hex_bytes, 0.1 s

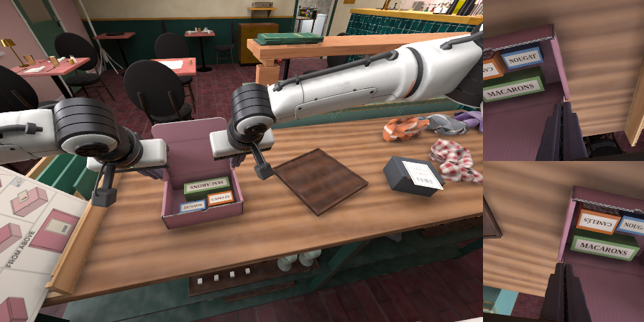R -19 351 383, -14 86 49, -96 1 -28, 1. L -226 351 336, -9 86 50, -99 -1 -16, 1. Base. Head -12 42. Camera 511, 0 67 74, 100 0 0

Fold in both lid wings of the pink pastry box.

87881082581A6F8861FFE8777E98247C56F877CFFF800800800800800
